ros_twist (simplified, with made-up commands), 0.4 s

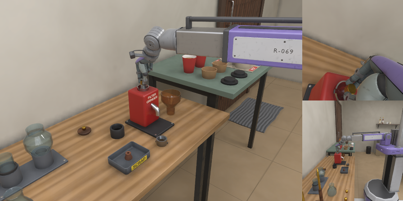R 763 -101 209, 0 1 -100, 79 -62 -1, 13, tips 15 34 122, 24 61 123, 6 63 122, -8 29 65, -17 31 57. Base. Camera 241 734 620, 45 -77 -46, -87 -49 -3

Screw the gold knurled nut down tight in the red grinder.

twist: {linear: {x: 0.000, y: -0.002, z: 0.000}, angular: {x: 0.00, y: 0.00, z: -2.09}}
gripper: {position: 0.000}
thumb: {thumb_x: -0.001, thumb_y: -0.010, thumb_z: 0.003}
index: {index_x: 0.001, index_y: 0.004, index_z: 0.001}
middle: {middle_x: 0.001, middle_y: 0.004, middle_z: 0.003}
ring: {ring_x: 0.000, ring_y: 0.000, ring_z: 0.000}
little: {little_x: 0.000, little_y: 0.000, little_z: 0.000}
cmd_vel: {linear: {x: 0.000, y: 0.000}, angular: {z: 0.000}}
